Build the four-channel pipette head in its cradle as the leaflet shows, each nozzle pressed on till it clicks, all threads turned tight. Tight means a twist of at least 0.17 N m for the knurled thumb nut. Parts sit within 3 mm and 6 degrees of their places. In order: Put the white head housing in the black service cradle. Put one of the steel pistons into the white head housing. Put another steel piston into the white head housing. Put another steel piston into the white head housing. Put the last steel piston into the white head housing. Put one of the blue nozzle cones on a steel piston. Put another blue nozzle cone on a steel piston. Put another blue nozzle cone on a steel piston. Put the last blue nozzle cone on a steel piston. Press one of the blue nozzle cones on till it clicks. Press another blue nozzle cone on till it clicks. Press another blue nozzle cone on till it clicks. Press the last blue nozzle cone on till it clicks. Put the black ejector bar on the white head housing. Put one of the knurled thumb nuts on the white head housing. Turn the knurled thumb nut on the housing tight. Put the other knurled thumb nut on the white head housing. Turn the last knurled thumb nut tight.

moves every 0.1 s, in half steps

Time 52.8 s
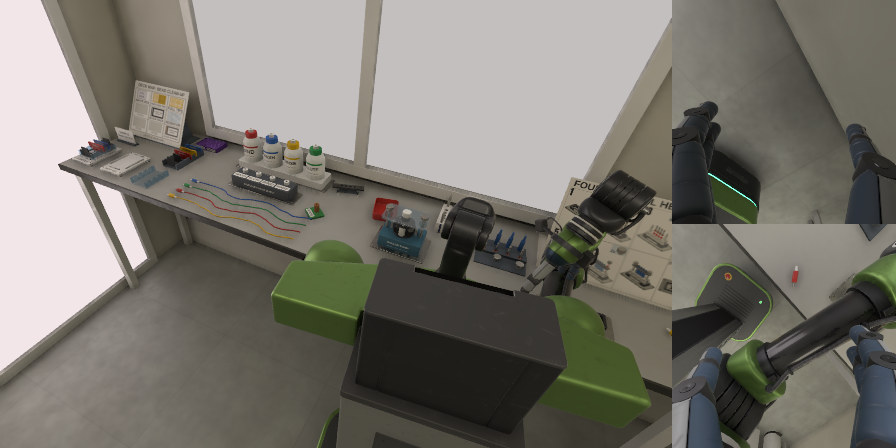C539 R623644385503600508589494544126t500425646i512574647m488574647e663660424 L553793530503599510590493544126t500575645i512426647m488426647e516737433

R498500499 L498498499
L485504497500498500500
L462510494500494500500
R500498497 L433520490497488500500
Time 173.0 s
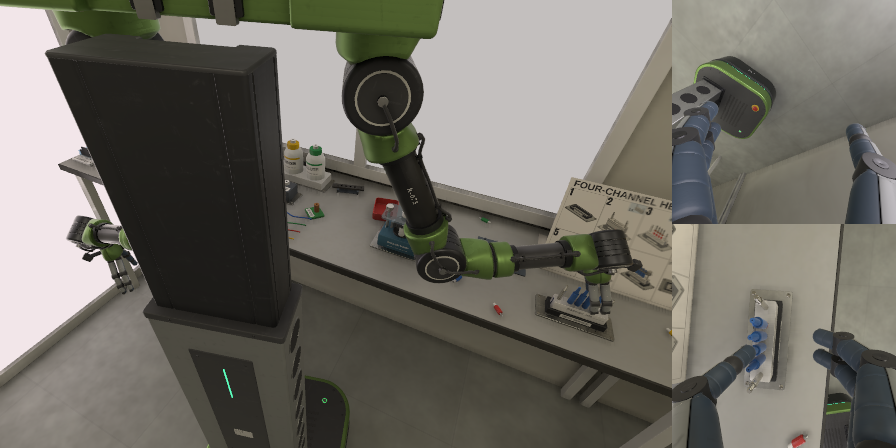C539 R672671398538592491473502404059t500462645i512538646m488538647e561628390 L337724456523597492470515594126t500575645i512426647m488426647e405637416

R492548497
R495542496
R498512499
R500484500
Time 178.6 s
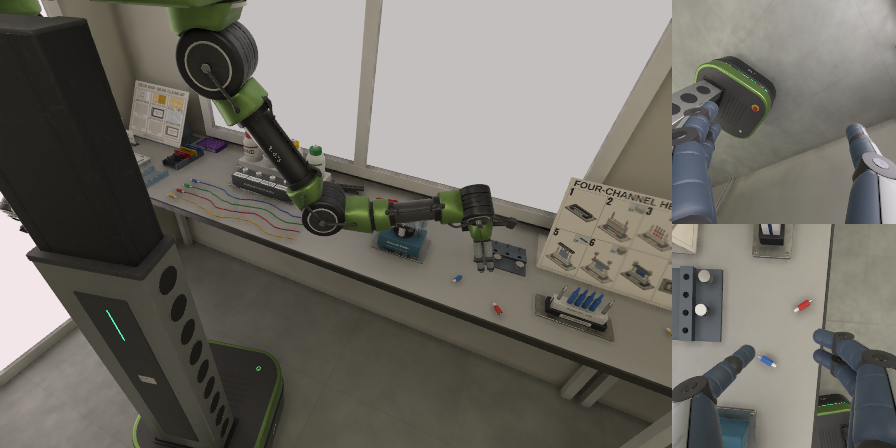C539 R608665426536593489472500404059t500461645i512538646m488538647e500624420 L266724489523597492470515594126t500575645i512426647m488426647e336637447

B502511500
hold
hold
hold
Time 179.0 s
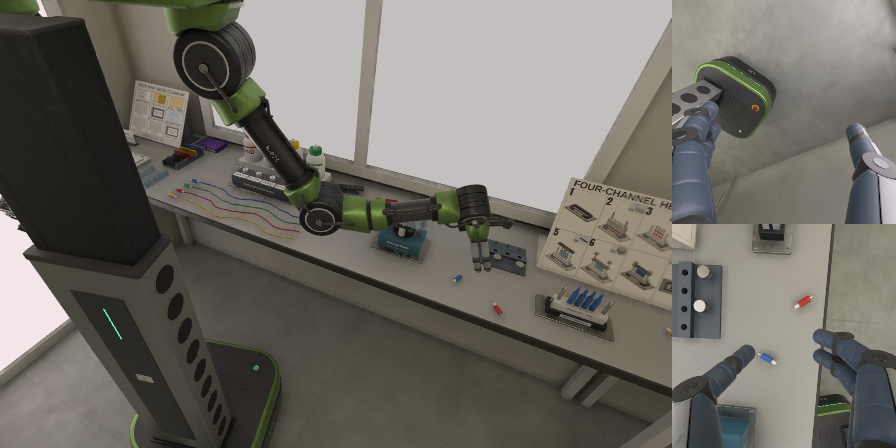C539 R608666426536593490472500404059t500461645i512538646m488538647e497623421 L266723489523597492470515594126t500575645i512426647m488426647e333637448

hold
hold
R482484521500500497500t500502500i500498500m500497500
R471476543t500505500i500495500m500495500
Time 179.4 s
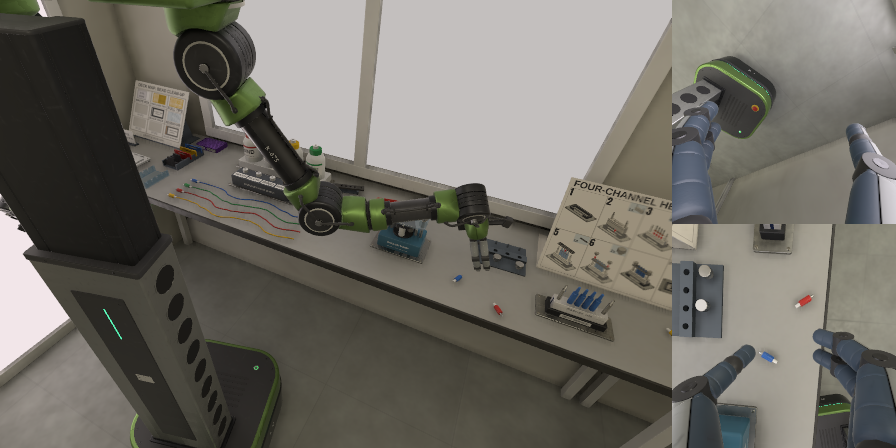C539 R607665427536593489472500404059t500461645i512537646m488538647e497624421 L265724489523597492470515594126t500575645i512426647m488426647e333637448

R456466570499498494500m500495500
R444458586499498494500t500505500i500495500m500495500
R435454599498496493500
R431452603498496493500t500515497i500488498m500488498
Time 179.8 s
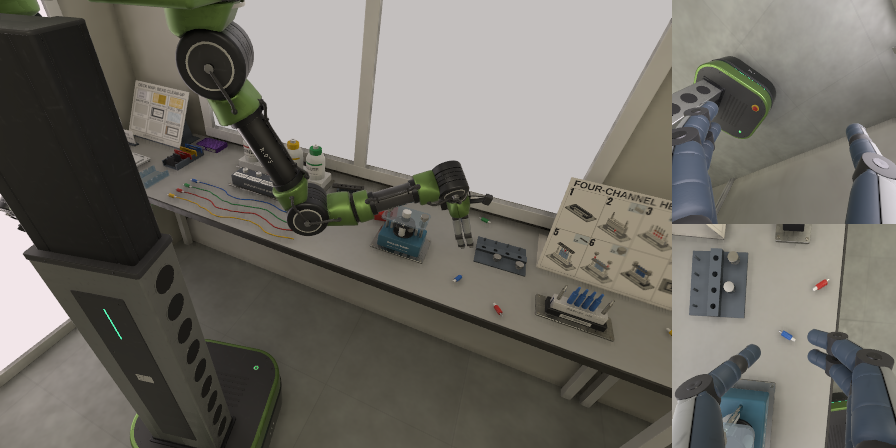C539 R597657444540591489474500403047t500468645i512532646m488531647e489628426 L265724489523597492470515594126t500575645i512426647m488426647e333637448

R432454606t500505499i500496499m500496499
R432456606499498494500t500514497i500488498m500488498
R432460606499498494500t500494502i500504501m500504501
R432464606499496494500
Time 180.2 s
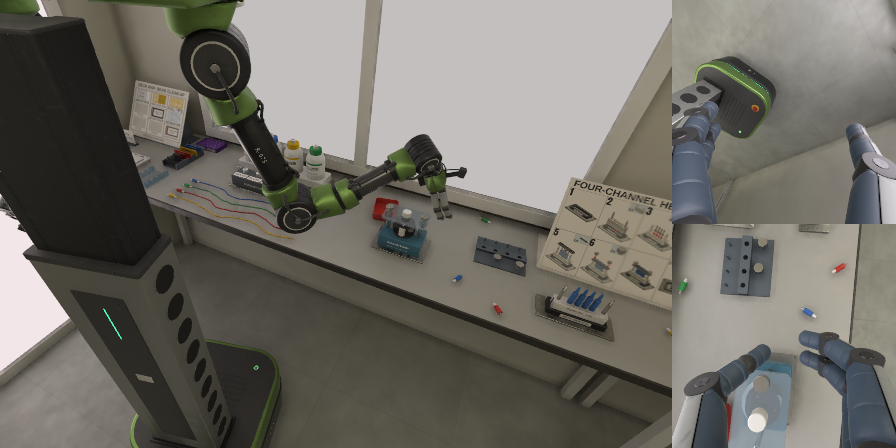C539 R586650463543589488475499403032t500475644i512525646m488525646e480631432 L265724490523597492470515594126t500575645i512426647m488426647e333637448

R430466608t500491502
R430470608500496497500
R428474608500496497500
R428480608
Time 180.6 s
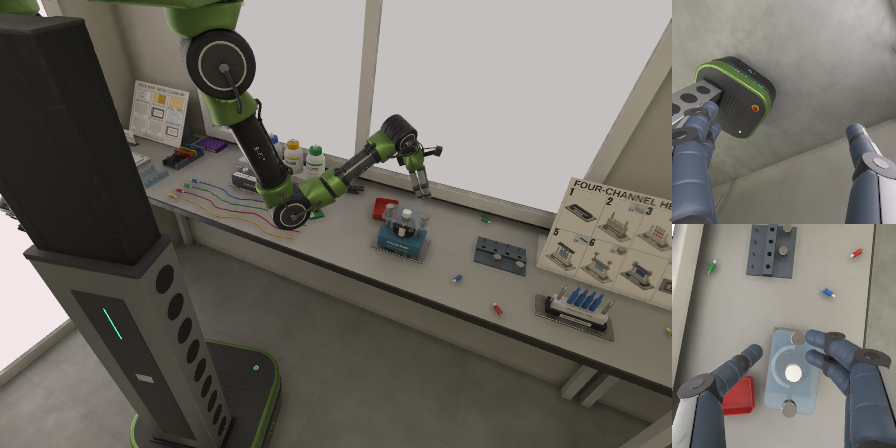C539 R573645482545588489478499403043t500469646i512530646m488529647e475633436 L265724490523597492470515594126t500575645i512426647m488426647e333637448

R428486608501496498500
R428492608
R426502607502496501500
R426512607502496504500
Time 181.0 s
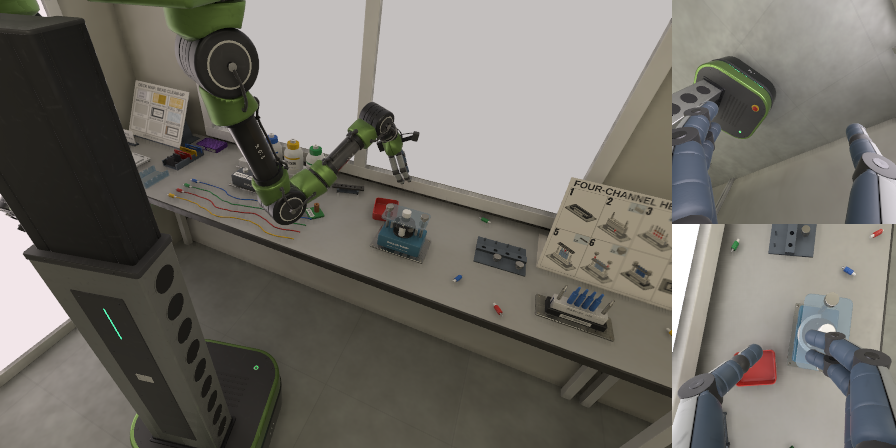C539 R561644501546588490479499402043t500469646i512530646m488530647e471633441 L265724490523597492470515594126t500575645i512426647m488426647e333637448

R427522605502496507500
R430532605503496510500
R432540602503496512500
R432546599502496514500
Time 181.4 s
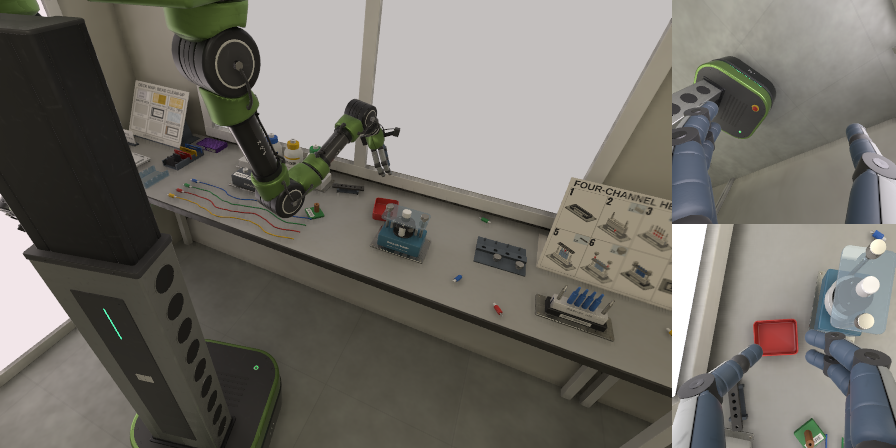C539 R550649518542590491481499402043t500469646i512530646m488530647e469632447 L265724490523597492470515594126t500575645i512426647m488426647e333637448

R433552597504496515500
R434556596504498518500
R437564593506498519500
R438566591505498521500
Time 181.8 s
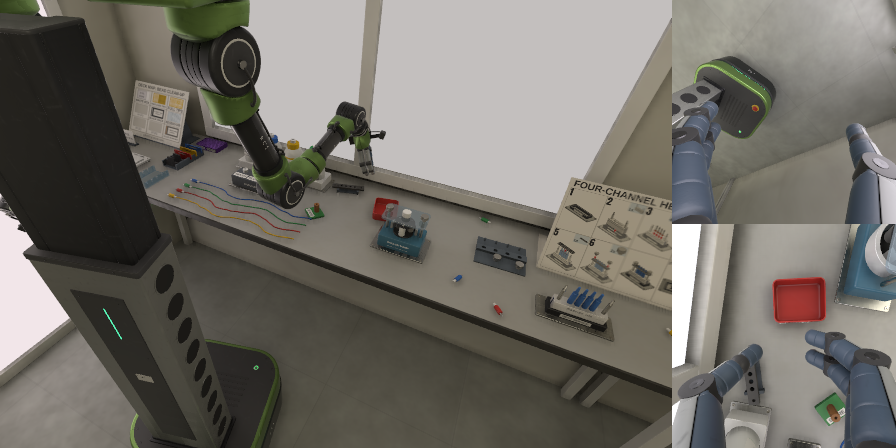C539 R537661537531595494483499401043t500469646i512530646m488530647e469630454 L265724490523597492470515594126t500575645i512426647m488426647e333637448

R437570588505496521500
R440572588505496521500
R441574583506496522500
R446570577506498522500
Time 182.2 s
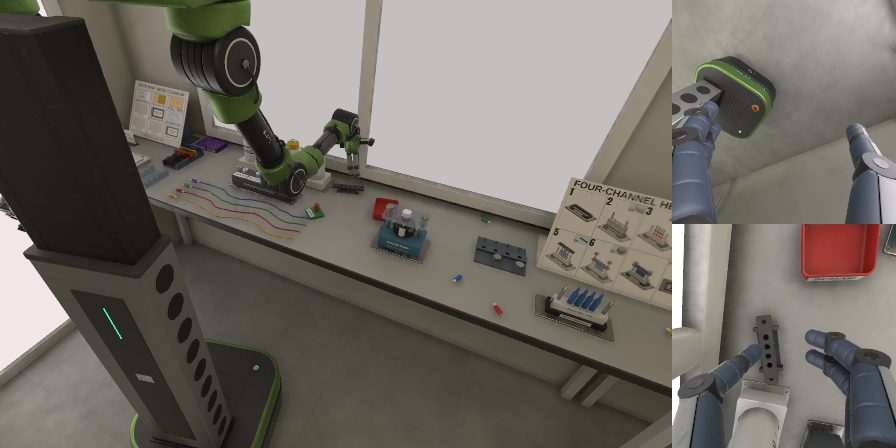C539 R526674553519598496485499401043t500469646i512530646m488530647e470627462 L265724490523597492470515594126t500575645i512426647m488426647e333637448

R455558564504498518500
R467544548502498514500
R480526527
R490510510502500504500
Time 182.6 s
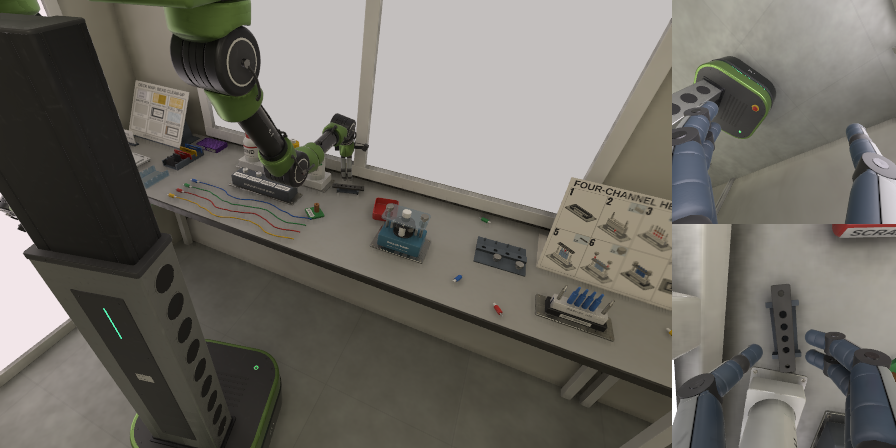C539 R520682561511599497486499401043t500469646i512530646m488530647e472623468 L265724490523597492470515594126t500575645i512426647m488426647e333637448

hold
hold
hold
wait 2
R501500498
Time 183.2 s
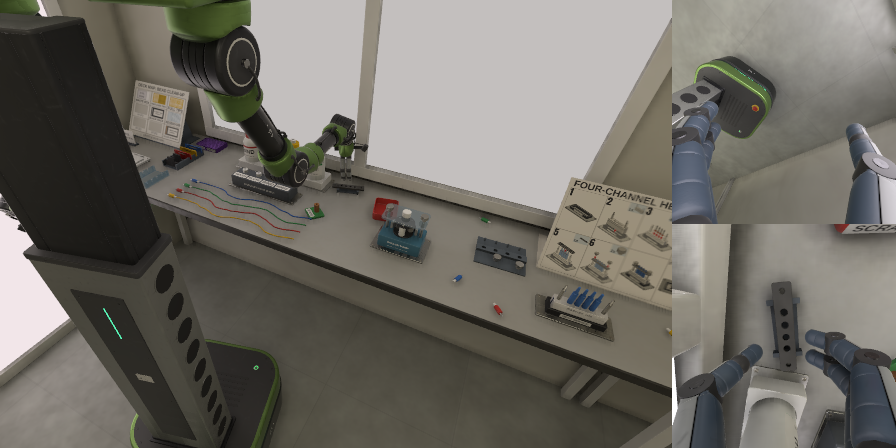C539 R520682562511599498486500401043t500469646i512530646m488530647e471623468 L265724490523597492470515594126t500575645i512426647m488426647e333637448

R504498498
hold
hold
hold
R501520496
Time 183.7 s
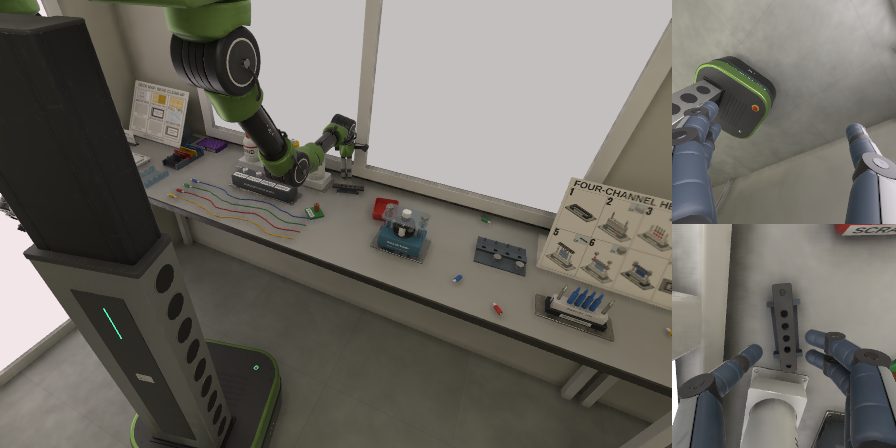C539 R520682561511599498486500401043t500469646i512530646m488530647e472623468 L265724490523597492470515594126t500575645i512426647m488426647e333637448

R502540494
R503558492
R504560495502502501500
R502554497
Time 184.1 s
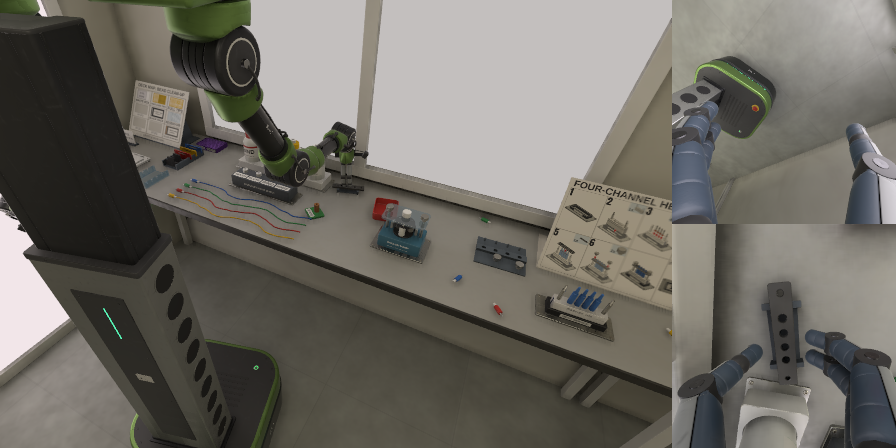C539 R521690561511599498485499401043t500469646i512530646m488530647e472623469 L265724490523597492470515594126t500575645i512426647m488426647e333637448

R500542497
R500524497
hold
R500500497
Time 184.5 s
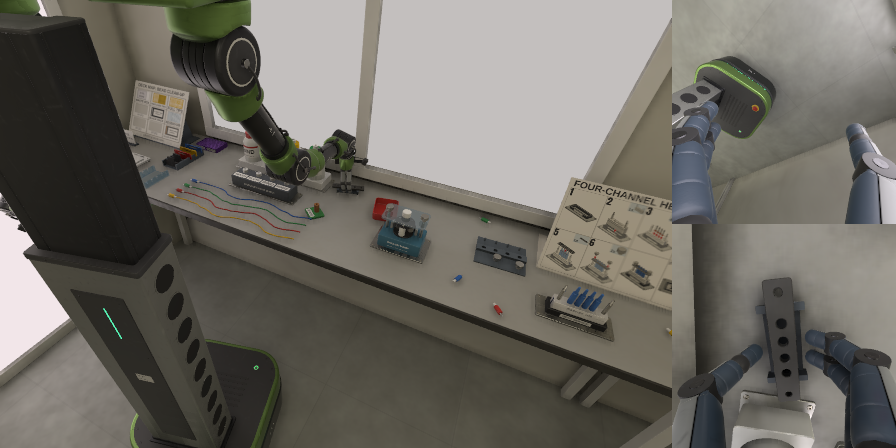C539 R521696561510599498485500401043t500469646i512530646m488530647e473622470 L265724490523597492470515594126t500575645i512426647m488426647e333637448

hold
hold
Rt500505500i500495500m500495500
hold
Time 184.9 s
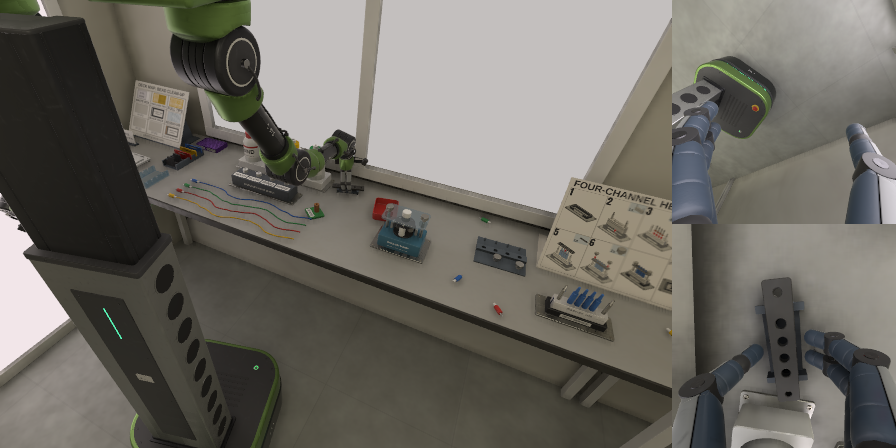C539 R521696561510599498485500401039t500471646i512528646m488528647e473622469 L265724490523597492470515594126t500575645i512426647m488426647e333637448

Rt500505500m500495500
Rt500505500i500495500m500495500
Rt500505500i500496500m500495500
Rt500505500i500496500m500495500
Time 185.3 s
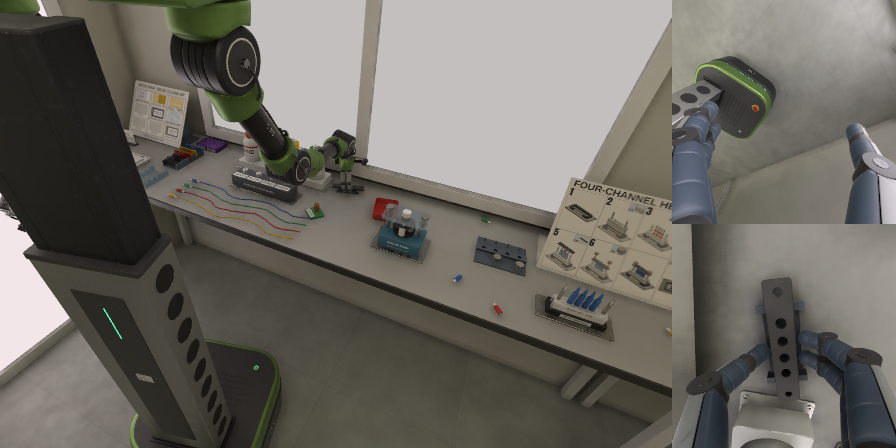C539 R521696561510599498485500401028t500477646i512522646m488522647e473622469 L265724490523597492470515594126t500575645i512426647m488426647e333637448

Rt500505500i500496500m500495500
Rt500505500i500496500m500495500
Rt500501500i500496500m500499500
Rt500504499i500498500m500497499
Rt500512495i500492497m500490496
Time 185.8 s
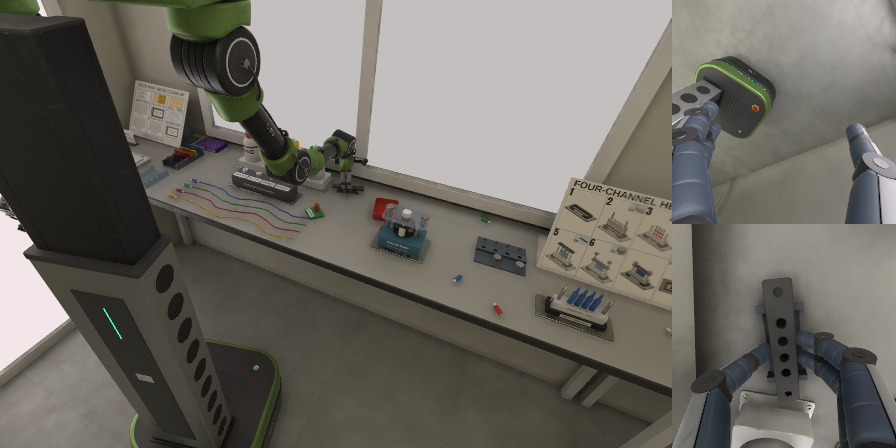C539 R521696561510599498485500401023t500480646i512520647m488520647e473622469 L265724490523597492470515594126t500575645i512426647m488426647e333637448

Rt500520491i500486495m500485494
R501486498t500522490i500484494m500483494
R502462497t500520491m500483494
R504436491500500497500i500484494
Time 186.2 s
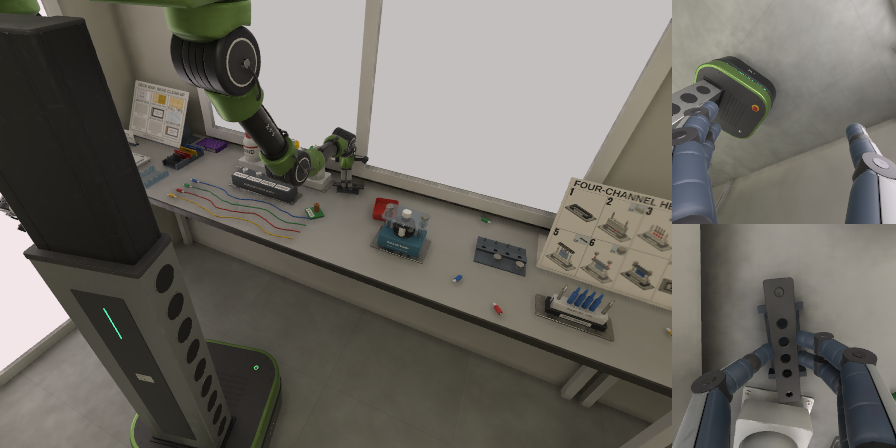C539 R521692561510599498485500401020t500482644i512519646m488519647e472623469 L265724490523597492470515594126t500575645i512426647m488426647e333637448

R508414479499500494500t500519492
R516402462498502489500m500482493
R526402442496504485500
R533406425495506479500
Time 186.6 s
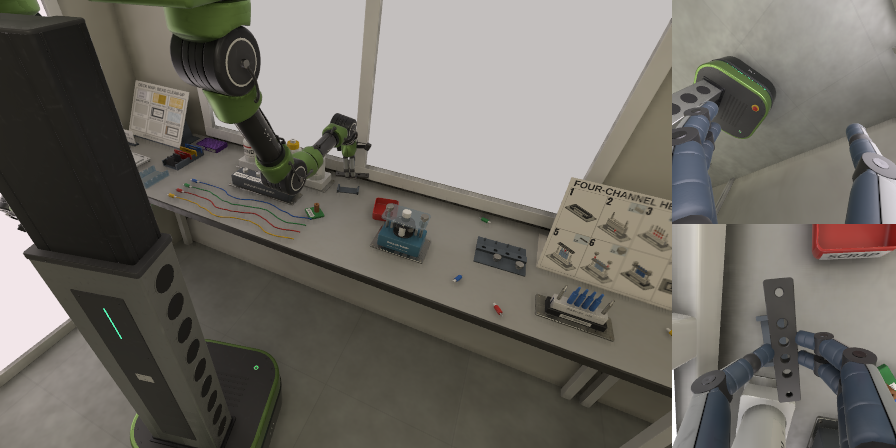C539 R524678555516599498484500401020t500482644i512519646m488519646e470626463 L265724490523597492470515594126t500575645i512426647m488426647e333637448

R539410414494506478500
R540414408495506476500
R544418406495506476500
R547422403494508478500
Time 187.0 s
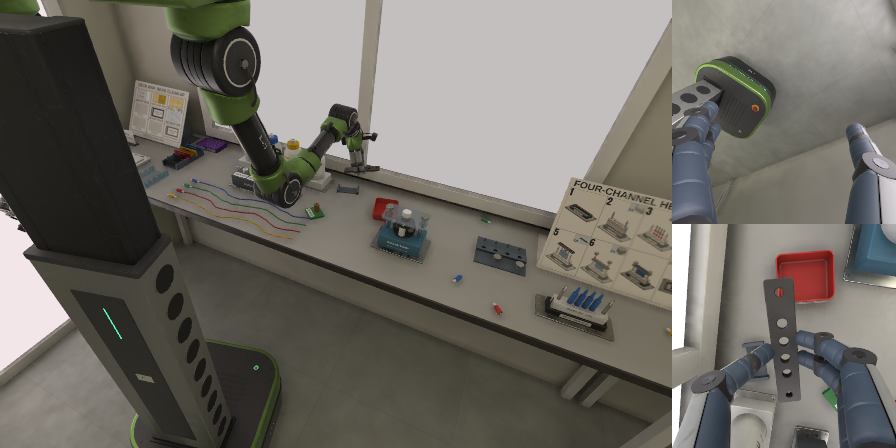C539 R532661538531595494480501402020t500482644i512519646m488519646e467630454 L265724489523597492470515594126t500575645i512426647m488426647e333637448

R550426402494508478500
R552432399494508481500
R556438397494508481500
R558446394496508485500
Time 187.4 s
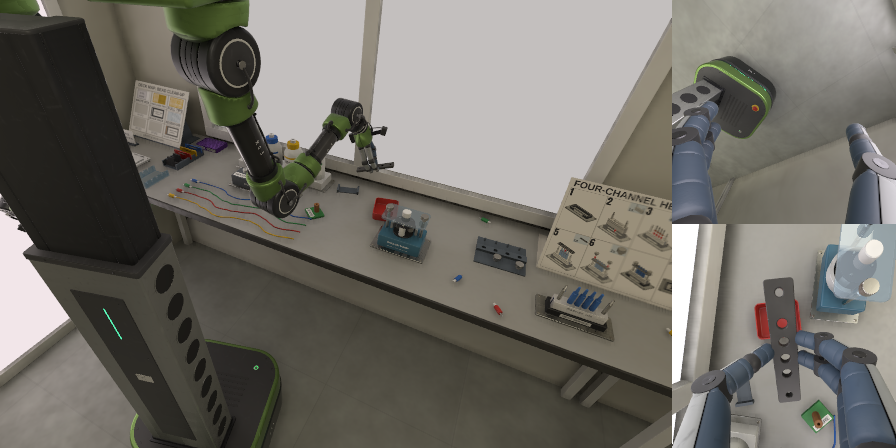C539 R541649520541590490475500403020t500482644i512519646m488519646e466633447 L265724490523597492470515594126t500575645i512426647m488426647e333637448

R561456391497510488500
R565470389498510493500
R569484389498510496500
R574496390500510503500
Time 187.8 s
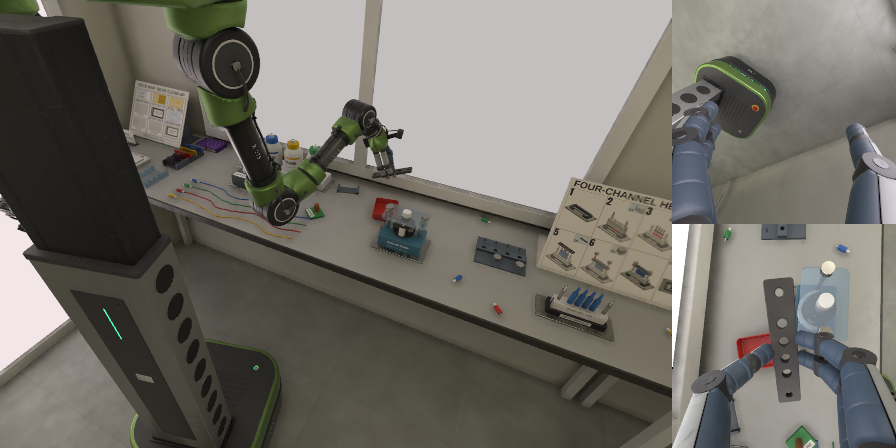C539 R551644504544589487470501404020t500482644i512519646m488519646e466634441 L265724489523597492470515594126t500575645i512426647m488426647e333637448

R575506391501510508500
R580510392505510514500
R581514393505510516500
R583518395507510520500
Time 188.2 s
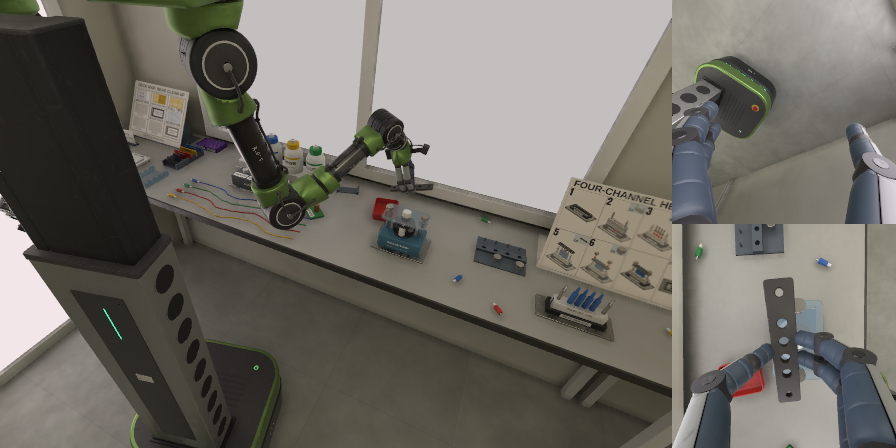C539 R567646483536592487464500407020t500482644i512519646m488519646e471634437 L265724490523597492470515594126t500575645i512426647m488426647e333637448

R584520396509510524500
R585522399511510526500
R586522400511508528500t500518493i500483493
R580522408513508527500
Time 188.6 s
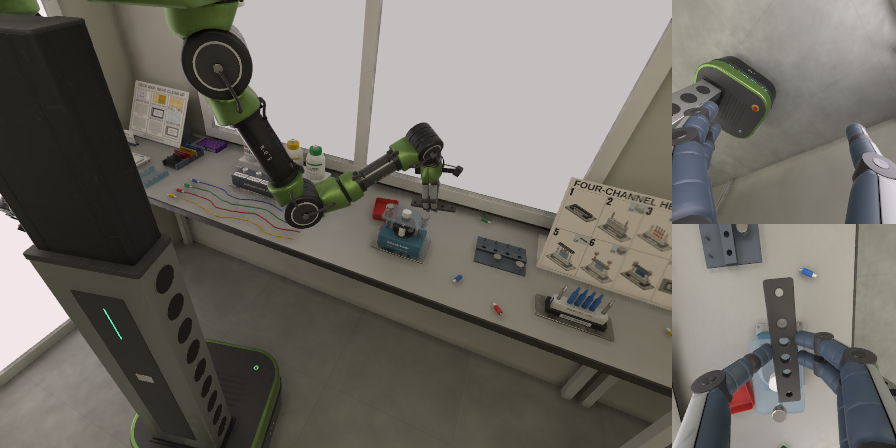C539 R581651465520598491459500409020t500482645i512519646m488519646e484630435 L265724490523597492470515594126t500575645i512426647m488426647e333637448

R568518421511506523500
R546514444508506516500
R524506471
hold
